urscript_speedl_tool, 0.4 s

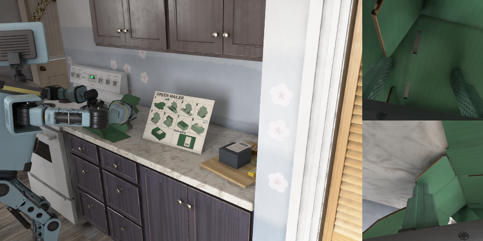R -369 713 1895, -15 72 68, -85 26 -46, 0. L -613 750 2016, 1 100 0, 67 0 -75, 80. Base. Camera 765, -1 35 94, 100 3 0

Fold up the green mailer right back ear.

speedl(in_tool([0.000, -0.001, 0.001, 0.01, 0.00, 0.00]), a=5) # right
rq_move(255) # right
speedl(in_tool([0.000, 0.000, 0.002, 0.00, 0.00, 0.00]), a=5) # left
rq_move(70) # left
set_base([0.000, 0.000, 0.000])
